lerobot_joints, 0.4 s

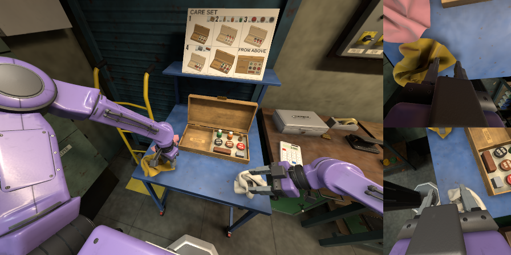R joints 116 80 62 133 -41 -59 -32, 382 -137 953, 4 70 -71, 100 -6 0, 60. L joints 145 29 19 123 -43 -49 44, 419 216 856, 0 0 -100, -29 -96 0, 39. Torso joints 691. Base. Camera 130 22 1411, 69 20 -69, 27 -96 0
{"right_j1.pos": 116.4, "right_j2.pos": 80.3, "right_j3.pos": 61.6, "right_j4.pos": 133.2, "right_j5.pos": -41.3, "right_j6.pos": -59.0, "right_j7.pos": -31.7, "right_grip.pos": 64, "left_j1.pos": 144.5, "left_j2.pos": 28.7, "left_j3.pos": 19.2, "left_j4.pos": 122.8, "left_j5.pos": -43.3, "left_j6.pos": -49.4, "left_j7.pos": 44.4, "left_grip.pos": 42, "t1.pos": 690.7, "forward.pos": 0.0, "left.pos": 0.0, "turn_left.pos": 0.0}

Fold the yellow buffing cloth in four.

{"right_j1.pos": 116.4, "right_j2.pos": 80.3, "right_j3.pos": 61.6, "right_j4.pos": 133.2, "right_j5.pos": -41.3, "right_j6.pos": -59.0, "right_j7.pos": -31.7, "right_grip.pos": 64, "left_j1.pos": 143.8, "left_j2.pos": 28.3, "left_j3.pos": 19.0, "left_j4.pos": 122.7, "left_j5.pos": -44.2, "left_j6.pos": -48.4, "left_j7.pos": 44.5, "left_grip.pos": 42, "t1.pos": 690.8, "forward.pos": 0.1, "left.pos": 0.0, "turn_left.pos": 0.0}
